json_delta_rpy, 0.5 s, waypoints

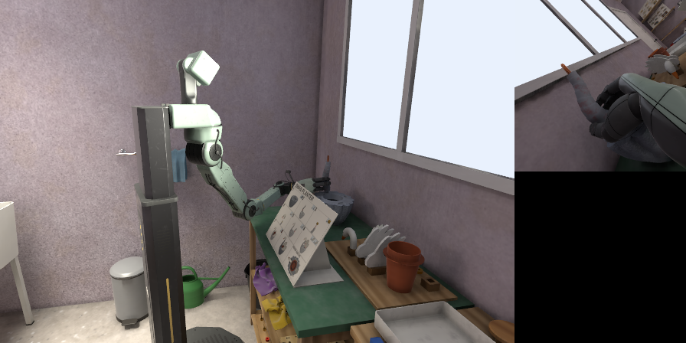R 811 114 198, 98 -19 2, -19 -94 28, 34, tips 19 28 148, 31 81 149, 7 83 149, -14 52 68. Base. Camera -260 -1094 637, 45 86 -24, 88 -47 0

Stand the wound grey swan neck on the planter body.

{"arm": {"position": {"x": 1.2, "y": 0.2, "z": -11.0}, "rotation": {"roll": -0.2, "pitch": 1.3, "yaw": 0.0}, "grip": 0.17, "thumb": {"thumb_x": 3.1, "thumb_y": 29.3, "thumb_z": -8.9}, "index": {"index_x": -1.1, "index_y": -14.2, "index_z": -4.2}, "middle": {"middle_x": -0.7, "middle_y": -14.2, "middle_z": -5.1}, "ring": {"ring_x": 0.0, "ring_y": 0.1, "ring_z": 0.0}}}
